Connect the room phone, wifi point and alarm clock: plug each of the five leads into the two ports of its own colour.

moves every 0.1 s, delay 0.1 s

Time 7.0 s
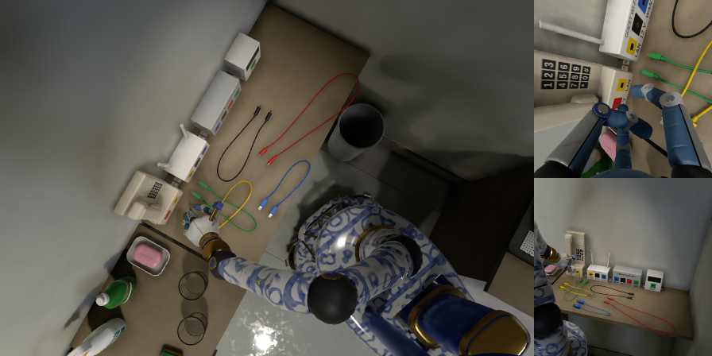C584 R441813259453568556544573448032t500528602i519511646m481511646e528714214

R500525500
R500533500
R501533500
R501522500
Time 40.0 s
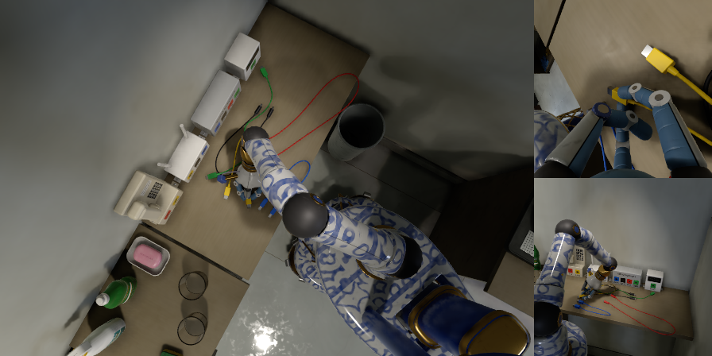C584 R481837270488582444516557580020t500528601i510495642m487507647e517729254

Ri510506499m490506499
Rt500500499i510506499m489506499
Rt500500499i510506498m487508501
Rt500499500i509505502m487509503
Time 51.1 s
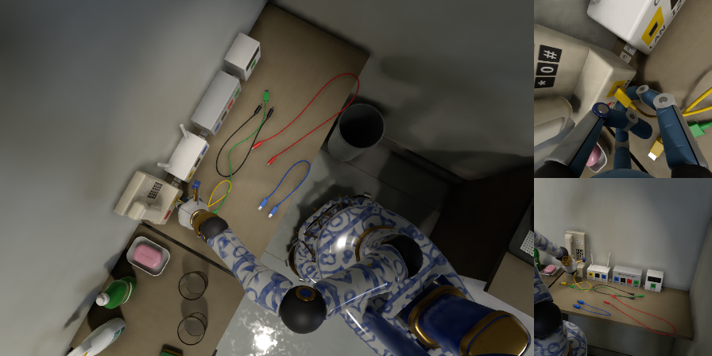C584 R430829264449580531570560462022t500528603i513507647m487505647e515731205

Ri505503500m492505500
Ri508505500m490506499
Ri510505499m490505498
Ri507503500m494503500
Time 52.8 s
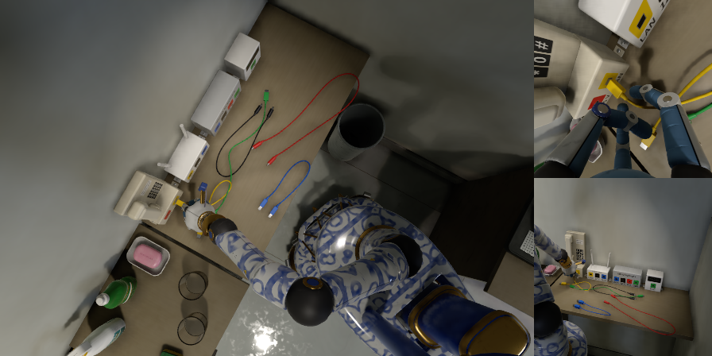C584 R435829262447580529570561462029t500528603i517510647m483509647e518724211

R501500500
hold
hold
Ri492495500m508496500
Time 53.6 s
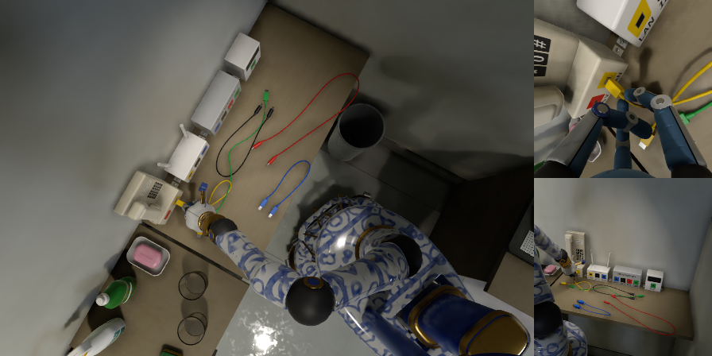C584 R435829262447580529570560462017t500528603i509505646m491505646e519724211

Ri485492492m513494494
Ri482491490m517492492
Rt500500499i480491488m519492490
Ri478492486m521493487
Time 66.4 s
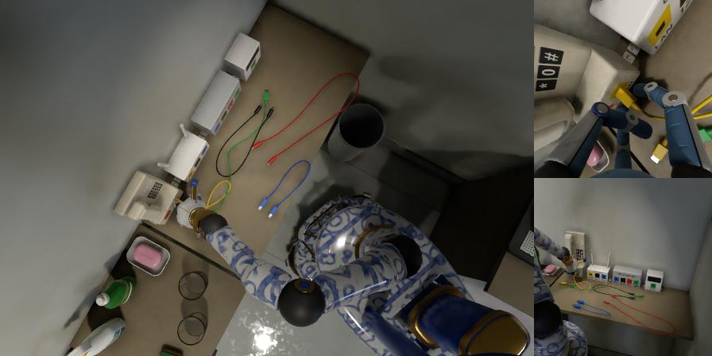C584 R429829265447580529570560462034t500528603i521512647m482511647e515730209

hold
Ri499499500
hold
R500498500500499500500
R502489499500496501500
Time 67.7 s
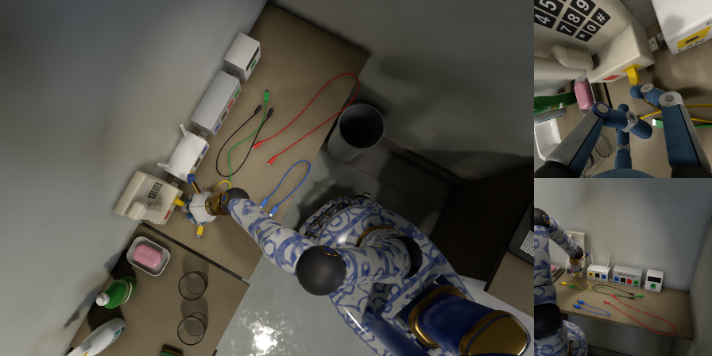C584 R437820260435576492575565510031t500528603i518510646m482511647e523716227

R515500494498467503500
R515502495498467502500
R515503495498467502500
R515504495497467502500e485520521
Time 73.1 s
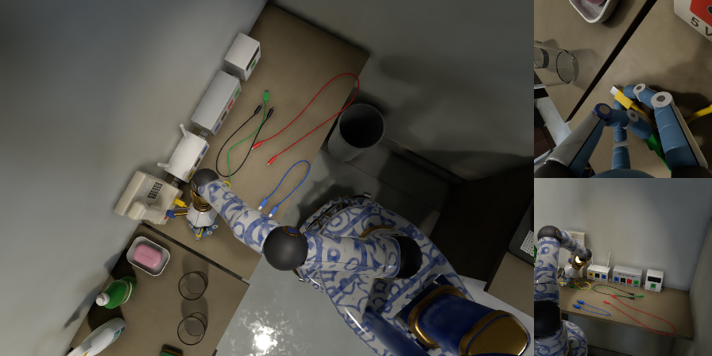C584 R443837243481582446527557577021t500528603i513502646m487501646e507738236

R503473504500508500500
R507469509500517500500
R510471514501526500500
R511476516501530499500
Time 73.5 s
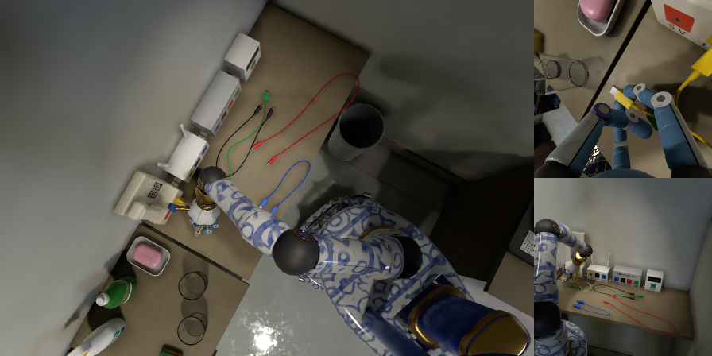C584 R445827246471582451541557571021t500528603i513501646m487501646e512729235

R510482517500531499500
R509489518500531500500e521479487
R509493518501531500500
R509497517501531499500
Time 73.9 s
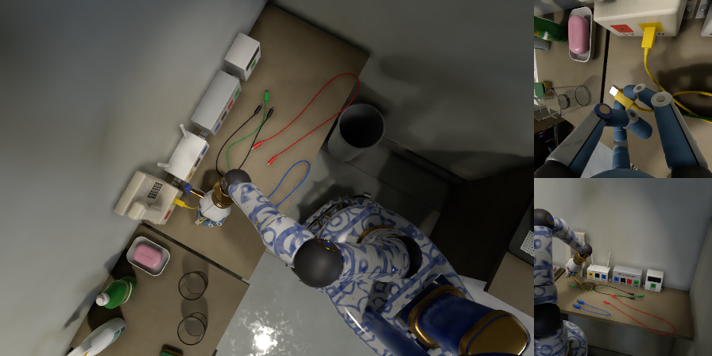C584 R449820254452582469569557545021t500528603i513501646m487501646e522717230

R508499518501532499500
R507501518501531499500
R505503519501531499500
R502505521501531498500
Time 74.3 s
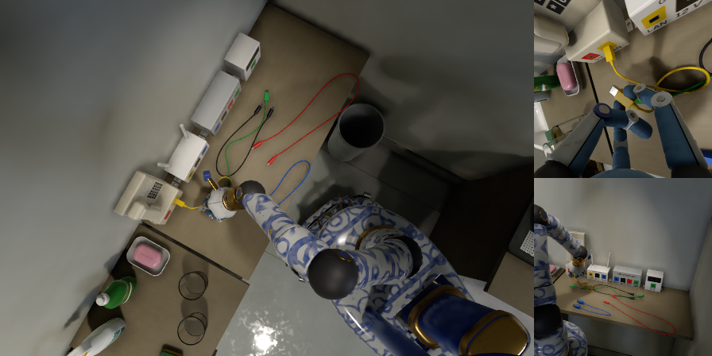C584 R452820263445583495583556508021t500528603i513501646m487501646e529712225

R499508523501531498500e493507484
R494511524501531499500
R490514525501529499500
R486516522501520500500
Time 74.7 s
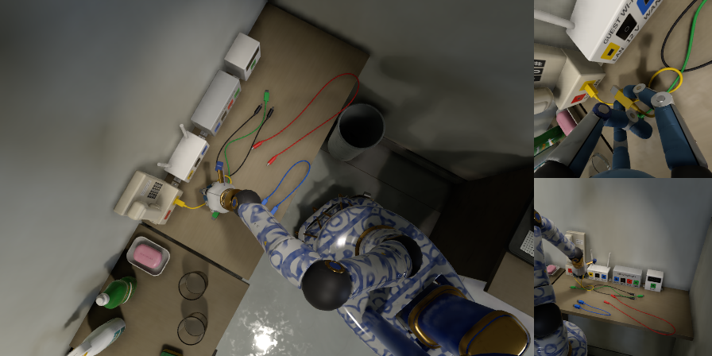C584 R451824274450584521578554470021t500528603i513501646m487501646e526715220

R485515516501511500500
R490509509500505500500
hold
hold
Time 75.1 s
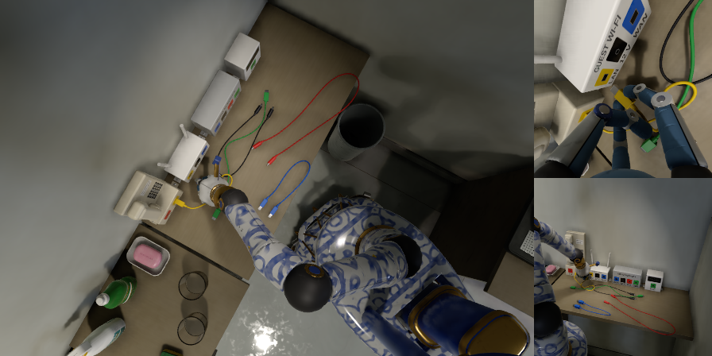C584 R446829280454584528573554458021t500528603i513502646m487500646e518723217

hold
hold
R496500505500496498500
R492501510500492496500
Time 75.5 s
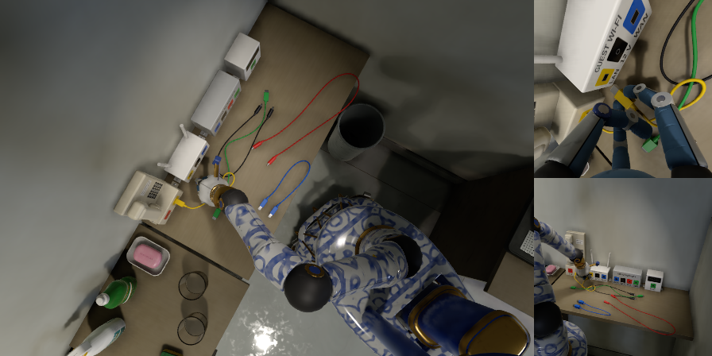C584 R446829280454584528573554459021t500528603i513502646m487500646e518723217

R492502509500493497500
R493500506
R494499504
R494499504
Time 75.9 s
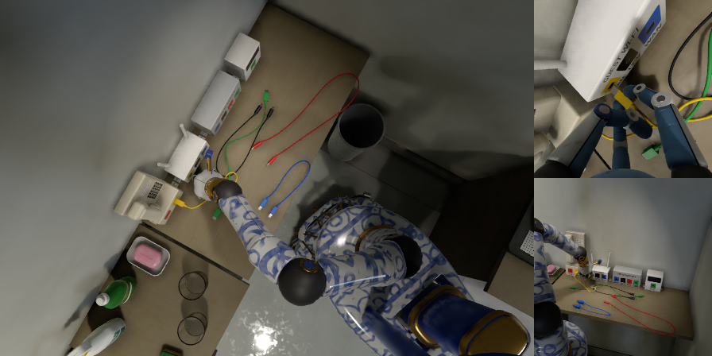C584 R442829284455586525578551464021t500528603i513502646m487500646e515726220

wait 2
R497500501
hold
R498500501
R501500499500501500500
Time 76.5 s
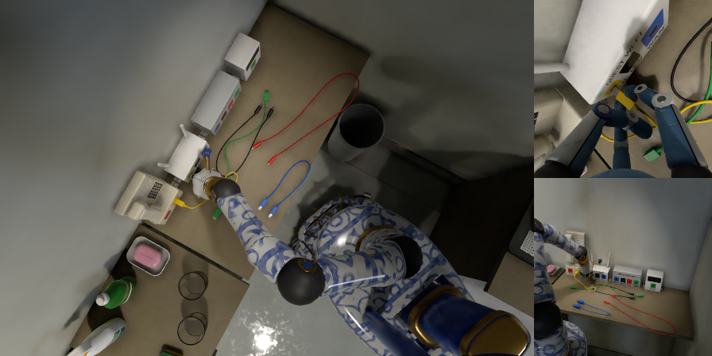C584 R442829284455586525578551464021t500528603i513503646m487502646e514727220

R504500497500503499500
R502500499500505499500
R498500502499505499500
R496500504499503499500
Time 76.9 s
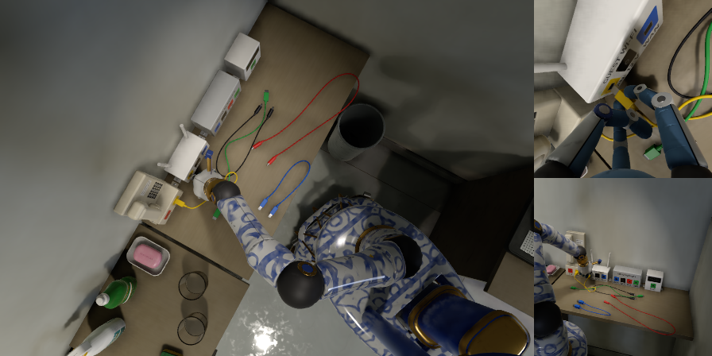C584 R443829284457586526577550461021t500528603i513503646m487501646e514728218

R495500503
R496499503
hold
hold
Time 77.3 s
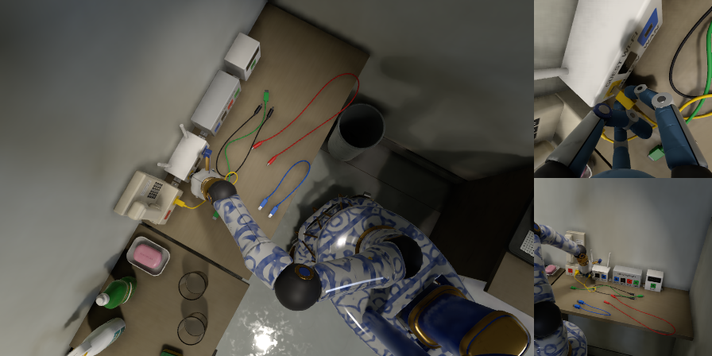C584 R442829284459587526577549459021t500528603i513503646m487502646e512730217

hold
R501501499
R505502497501499501500
R502502498501498502500
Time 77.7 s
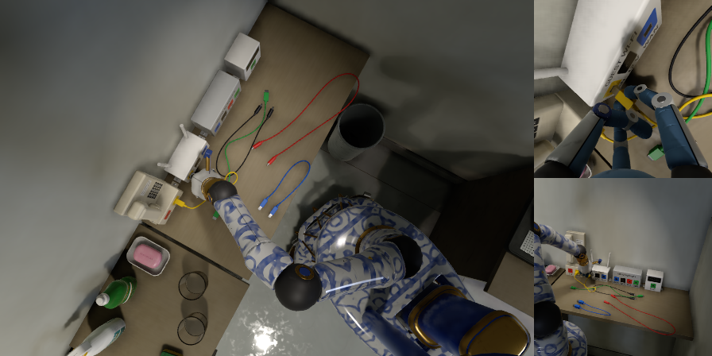C584 R442829284458587527577549459021t500528603i513503646m487501646e513730217

R498501501501498502500
R496501502
R495500502500499501500
R496500502
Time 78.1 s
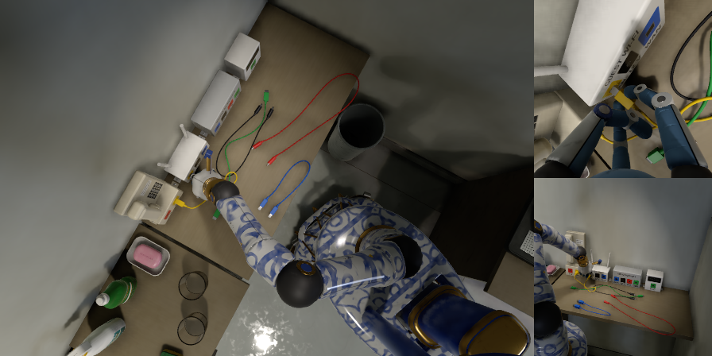C584 R442830284456586527577551461021t500528603i513503646m487501646e513728219

hold
hold
hold
R496500503501500499500
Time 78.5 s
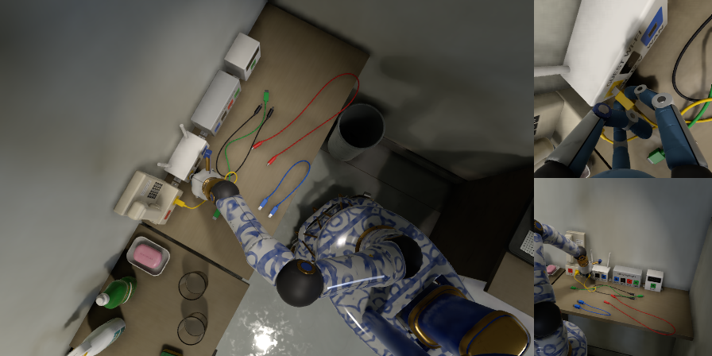C584 R441830284455586526576552461021t500528603i512504646m486501646e513728219

R494499505
R495500504501500500500
hold
hold
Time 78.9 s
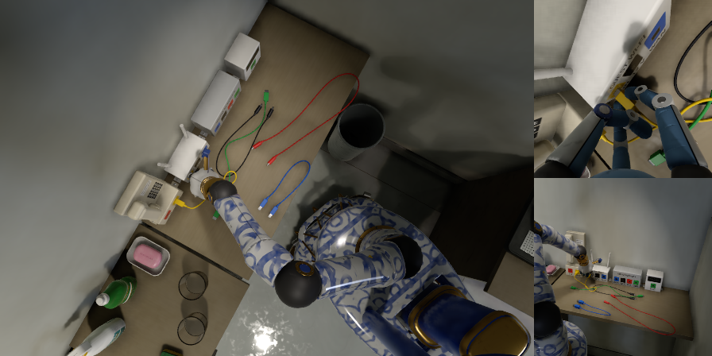C584 R440829285456586527577551462021t500528603i512504646m486501646e513729219

Rt500500499i501501499m500502499
Ri510506500m490506500
Ri510506499m490506499
Rt500500501i511506500m489506499
R500499500t500500501i501501501m499503500
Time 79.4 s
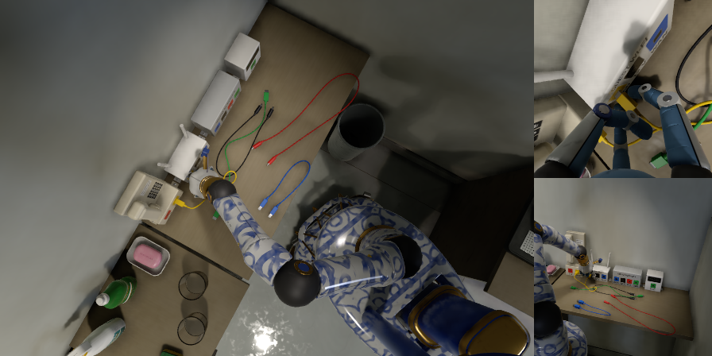C584 R439830286456586527577552462031t500528602i518508646m479506646e512730219

Ri497499501m505501501
Ri494498501m507501501
Rm506500501
Ri498500500
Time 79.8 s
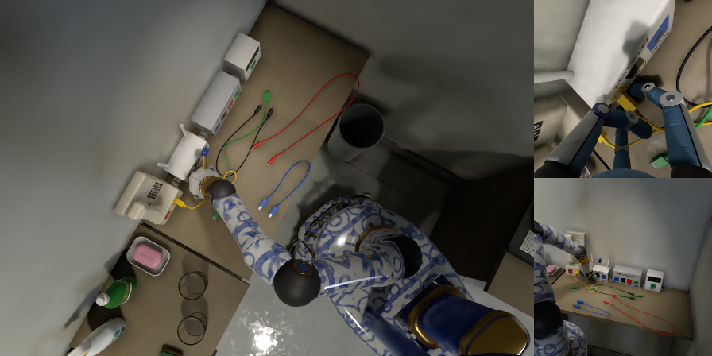C584 R439829286456585527577552462032t500528603i519510646m480509647e512730219

Rm502500500
hold
Rm503501499
R501500499
R506500496500500503500m504501498
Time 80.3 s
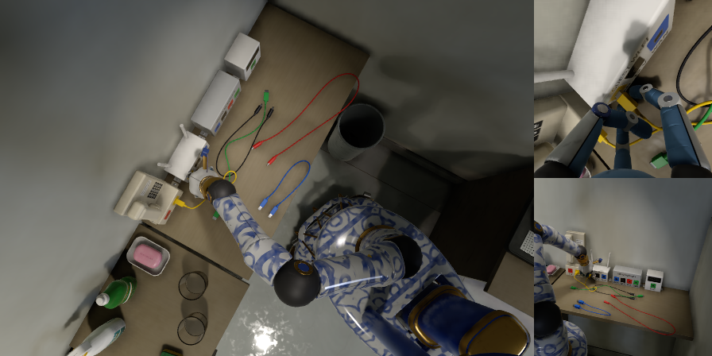C584 R439829286456585527577552462029t500528603i517509646m483509647e512730219

R512499493500500507500e514480511
R516499491501500508500m502500499e516478511
R515499491501501506500m499500500e513485503
R509500495500501503500m498499501e506493499
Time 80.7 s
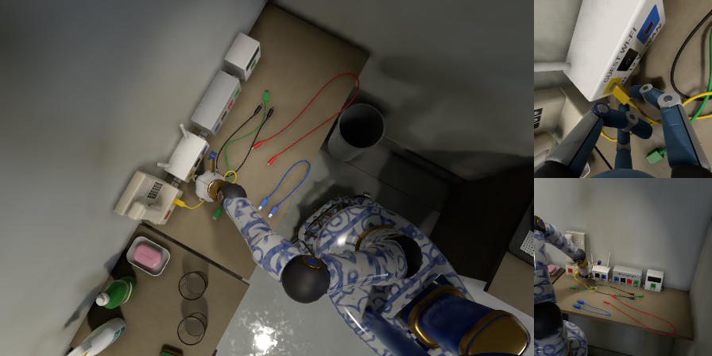C584 R444829283449581528572558462028t500528603i517509647m486510645e517723222

R503500498500500501500e502498499
hold
hold
Ri492495500m509495500
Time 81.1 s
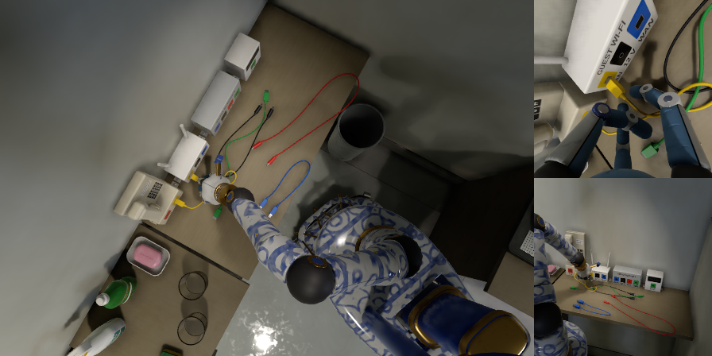C584 R446829282447580529570560462028t500528603i517509647m484509646e519721222

Ri487493498m513493498
hold
Rm509495497
Ri491495496m511494494
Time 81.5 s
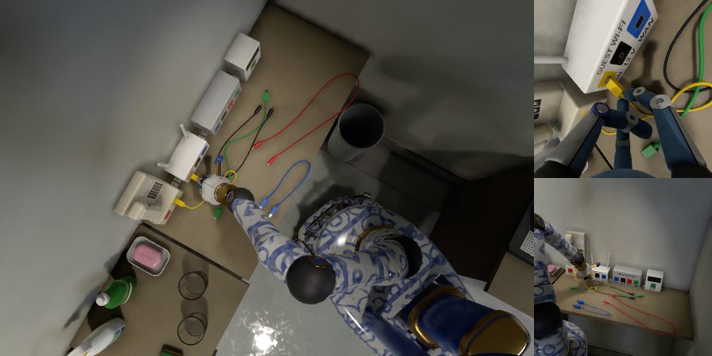C584 R446829281447580529571560462016t500528603i509505647m491505647e519721222

Ri486494493m515492491
Ri482492490m518491488
Rt500500499i479492486m520492486
Ri478493486m522494486
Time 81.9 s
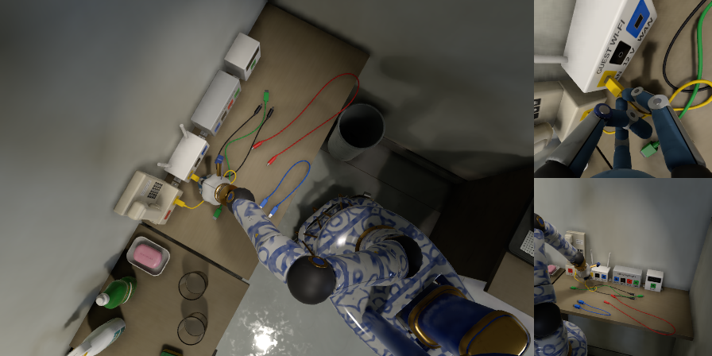C584 R446829281447580529571560462013t500528603i508502646m492501646e519721222

Ri477495485m523496485
hold
hold
R497501503
R496502506
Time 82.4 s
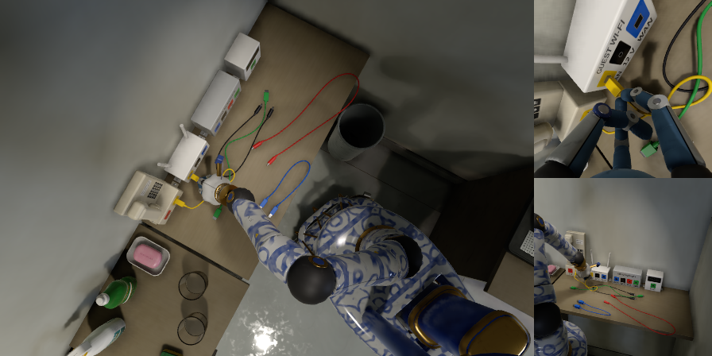C584 R446829281447580529571560462013t500528602i507501645m493501645e519721222

R494501506
R492499506
R492499505i495498497m507499497
Rt500500499i493495495m510496495
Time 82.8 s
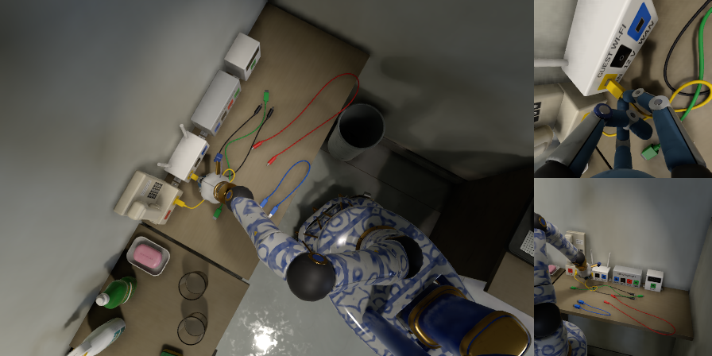C584 R445829283448580528571560462015t500528602i506505646m493505646e518722223

Ri490491493m513492493
Ri487487490m516488490
R495501504t500500501i484485488m516487490
R492500505i484485488m516486489
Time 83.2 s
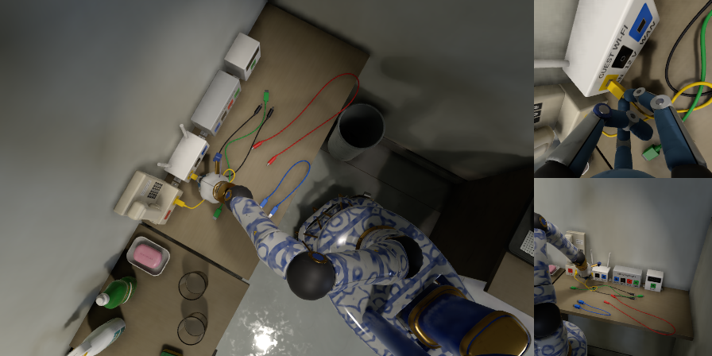C584 R445829283448580528571559462016t500528601i508505646m493505646e518721224

R489499507
R490500507
Ri491500497m507498497
Ri487499495m511497494
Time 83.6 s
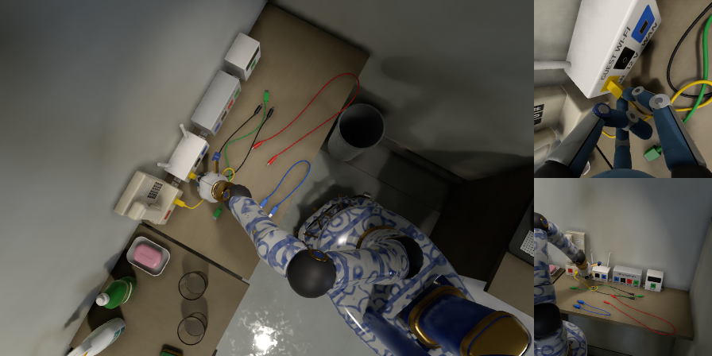C584 R444829283448581528571559462015t500528602i509503646m492503646e518721225

R492501506i483498492m514496491
Rt500500499i480494489m518491487
Ri495501495m506498494
Ri509508499m498502497
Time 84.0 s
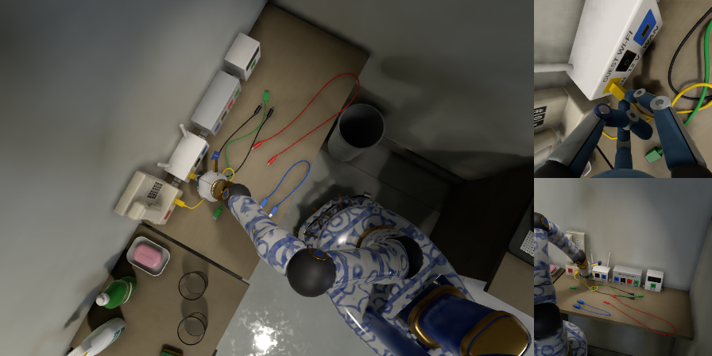C584 R444828284448580528571559462018t500528601i507507646m490508647e518721225

Rt500500501i509507499m494505498
Ri511504498m489504500
Ri512503501m485504504
Ri505500502m488501506
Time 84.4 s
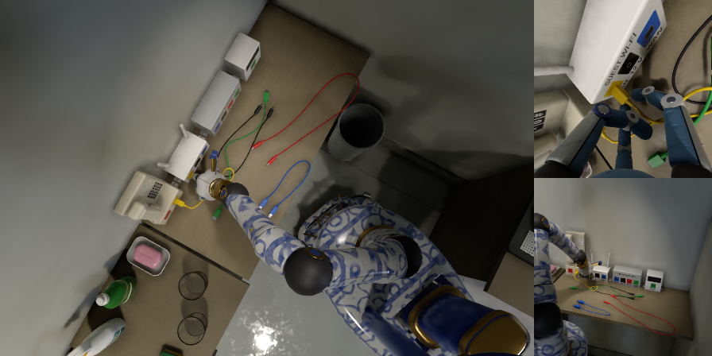C584 R442829285447580528571560462029t500528602i515513644m485512644e518722226

Ri500498503m499499503
Rm505497499
Rm507497498
Ri499498500
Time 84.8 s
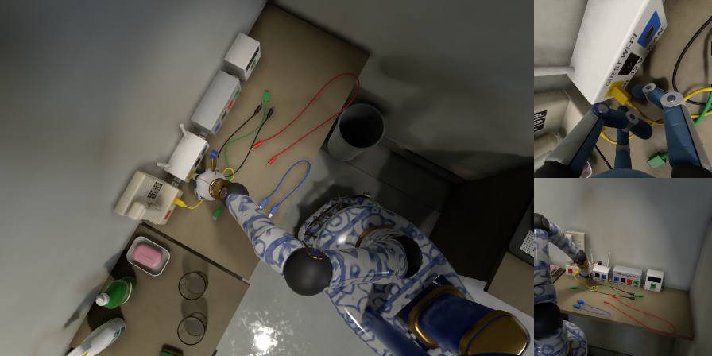C584 R442829285447580529570560462036t500528602i519512647m478513648e517722226

hold
hold
R503488503500502501500
R508478509500505501500
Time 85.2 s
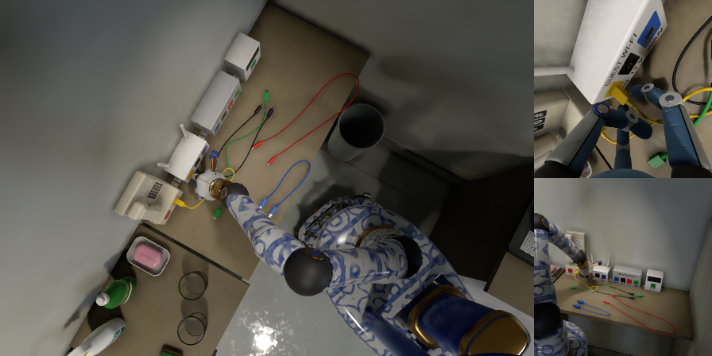C584 R442828285447580529570560462031t500528602i518511647m482511647e517722225

R519480522501512502500
R528488534502519502500m502499499
R532493539502522502500m501500499
R533495540503523503500
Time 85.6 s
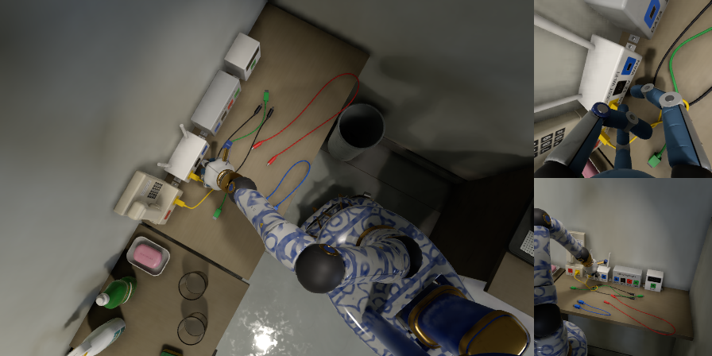C584 R452821296452578541559563449031t500528602i518511647m482511647e523717228

R534498540503524502500
R533499539503523502500
R535500542504523502500
R533502539504523501500
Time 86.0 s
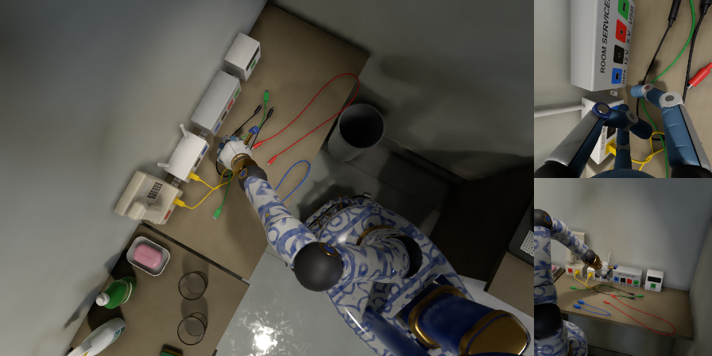C584 R467820315467574558536567435031t500528602i518511647m482511646e522717228

R532504539504523501500
R533506541504523501500
R531508540504523500500
R530510537503522500500
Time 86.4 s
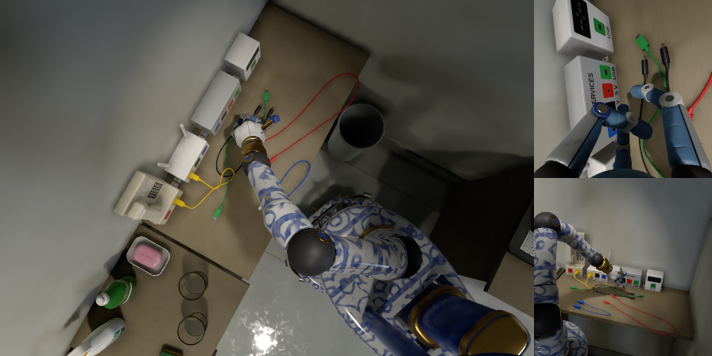C584 R482822332488570570511571431031t500528602i518511647m482511646e519721235

R519507523502513500500
R506502507
hold
hold
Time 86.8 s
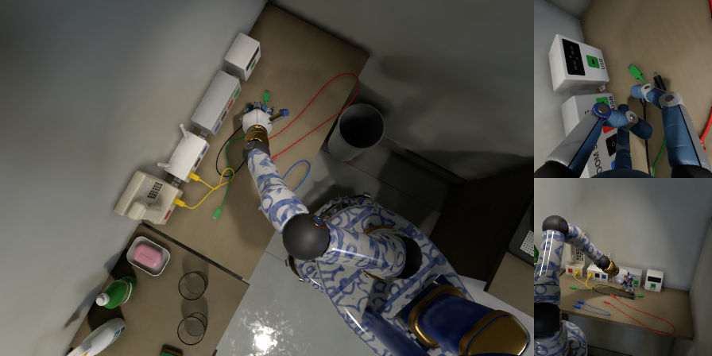C584 R489824340500568573500573432031t500528602i518511647m482511646e517725243

Ri501501500m498501500
hold
hold
hold
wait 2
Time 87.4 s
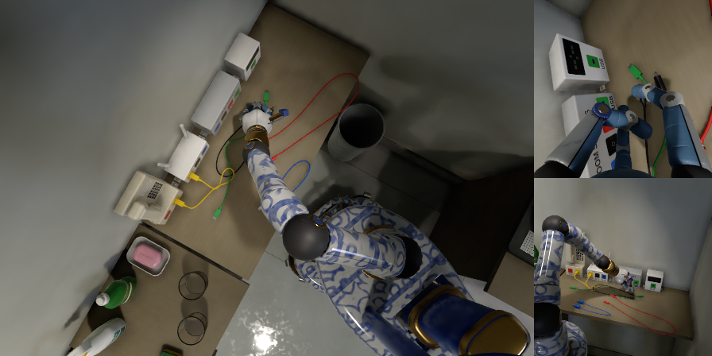C584 R489824340500568573500573432033t500528602i519511647m480512646e517725243

R500500500500501500500
hold
hold
hold
R506506511497498500500
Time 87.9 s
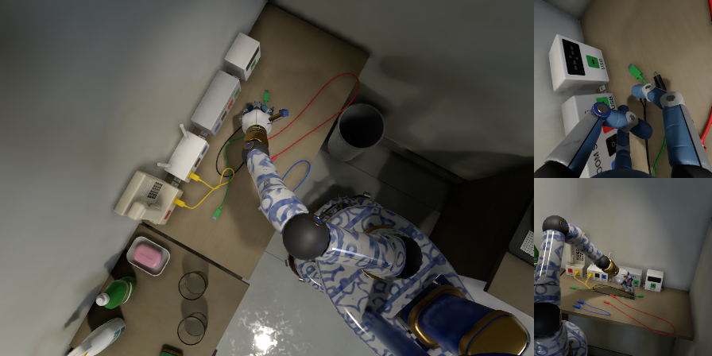C584 R489824340500568573500573432033t500528602i519511647m480512646e517725243

R512514522495497500500
R515517526494498500500
R512516522494498500500
R508516514496498500500
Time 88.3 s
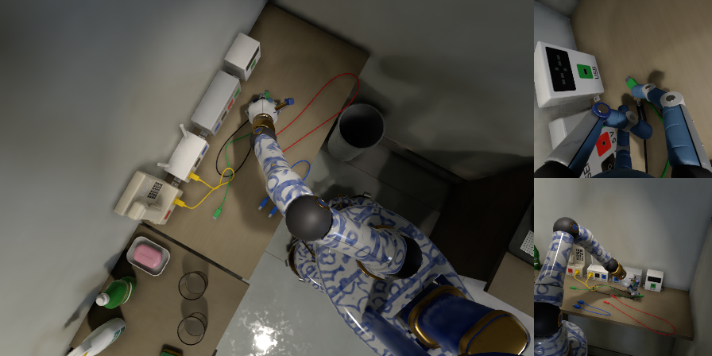C584 R493830349499573568502568427033t500528602i519511647m480512646e518726252

R504516507498499500500
R501514501
R501510500
R500505500
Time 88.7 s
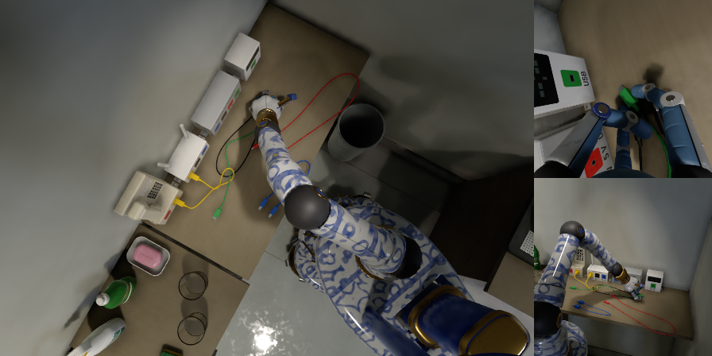C584 R495836352498575566503566425033t500528602i519511647m480511646e518730258

R500504501i501504501m499503502
Ri502507502m499506503
Ri502510503m498508504
Ri489501502m512499501
Ri484497498m515496498
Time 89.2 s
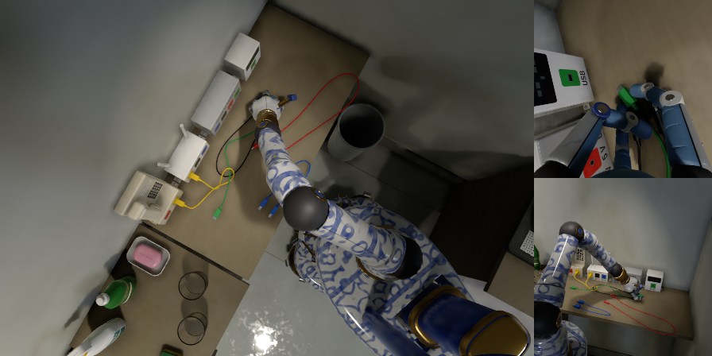C584 R495837351497575566503566425031t500528602i519509646m482509646e517731258

Ri483498496m517497496
Ri479497491m521495490
Ri477498489m522496489
hold
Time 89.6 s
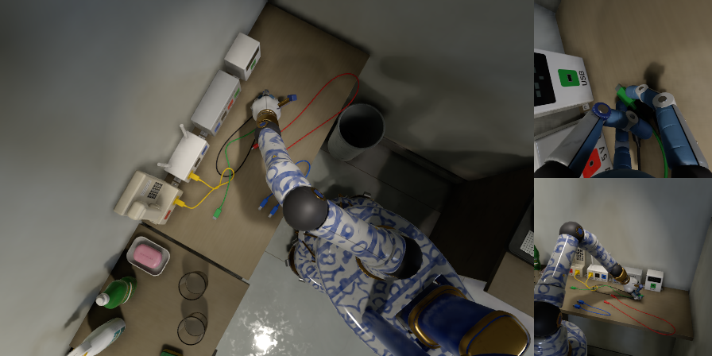C584 R495837351498575566503566425022t500528602i514505647m487505647e517731258

Ri478499490m522498489
hold
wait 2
Ri481494490m518494490
Rm519494489
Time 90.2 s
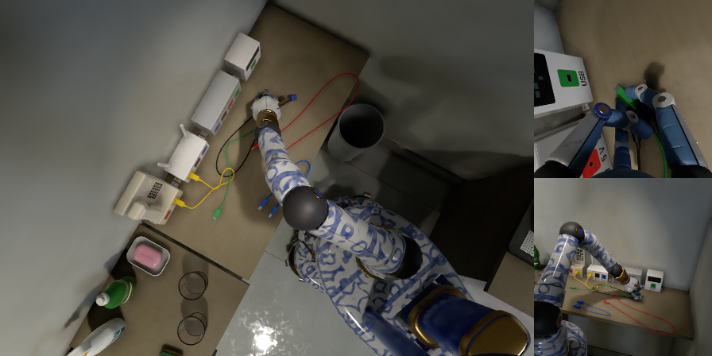C584 R495837351498575566503566425021t500528602i513504647m487504647e517731258

hold
Rm519497490
Rm518497491
Rt500500499
hold
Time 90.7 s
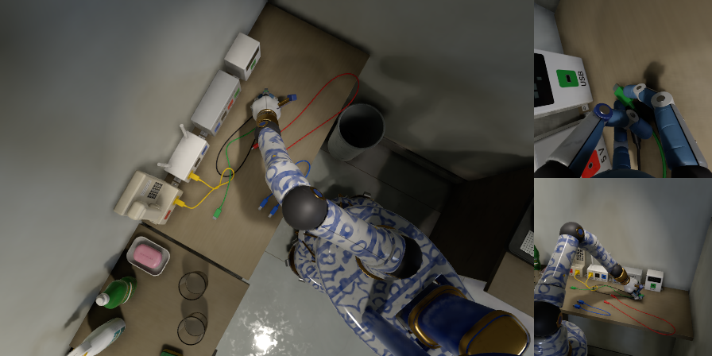C584 R495838352498575566503566425021t500528602i513502646m487501646e517731258

hold
hold
R506486499502505500500
R512472498505510500500
R516466497506512500500
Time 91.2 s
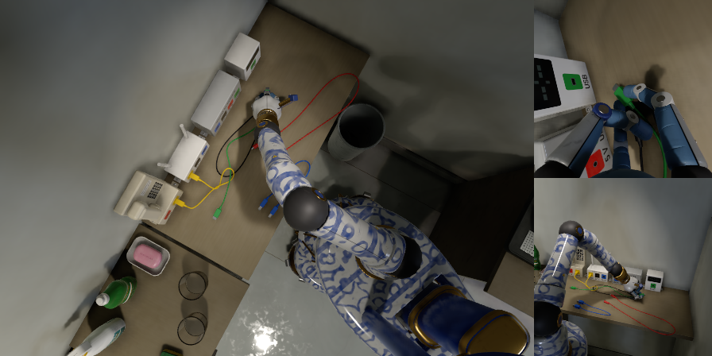C584 R497833352501574567499567426021t500528601i513502646m487501646e517730257

R518465499507512499500e506485483
R522464500507511499500e506485482
R526463500507510499500
R530463500507510498500
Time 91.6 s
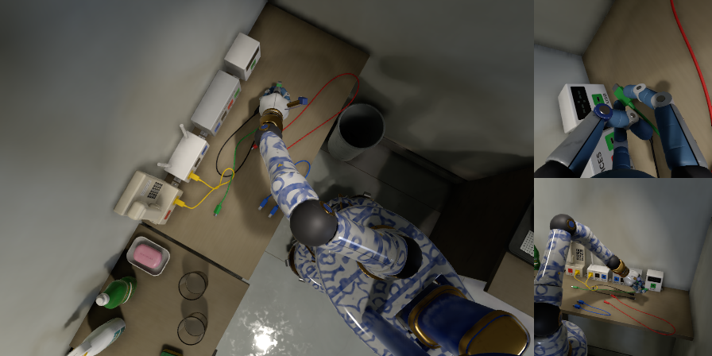C584 R506818351513567573488574434021t500528601i513501646m487501646e521722250

R531462500508509498500
R531462501508509497500
R531462501508510497500
R531463501508510497500
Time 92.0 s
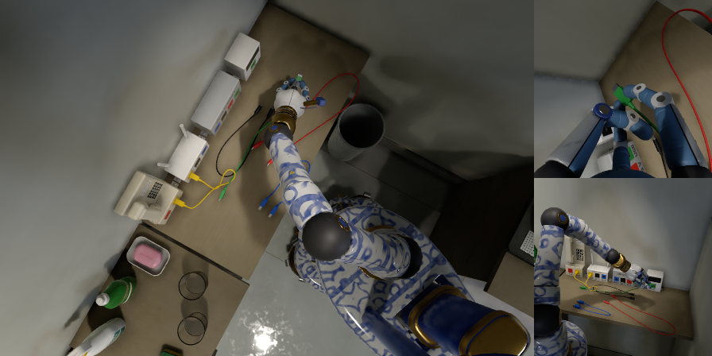C584 R520800351525558578482582445021t500528601i513501646m487501646e526715243

R530463501507509497500
R527467502506508497500
R524472503505507497500
R520476503504506497500
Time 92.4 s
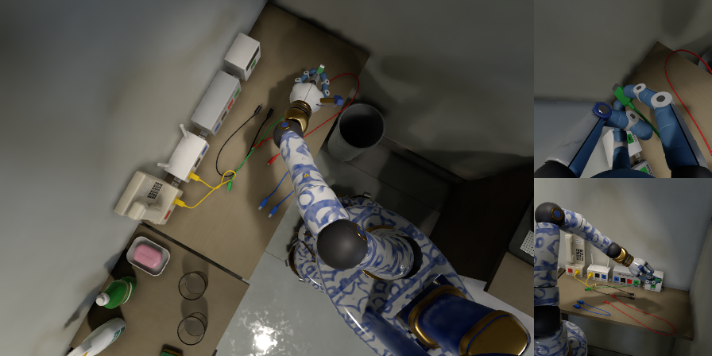C584 R532785352537549579479587456021t500528601i513501646m487501646e533709240

R517479504503505498500
R515482505503504499500
R515483505503503499500
R514483505502503498500
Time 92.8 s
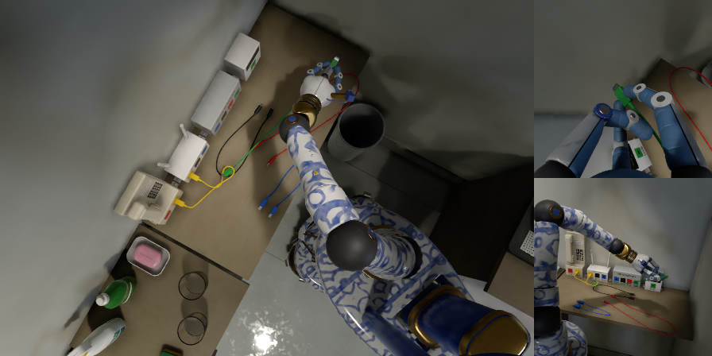C584 R540776354543544578478590461021t500528601i513502646m487501646e537706239

R514484505502504498500
R515484505502504499500
R515483505502503499500e504498499
R515483505502503499500
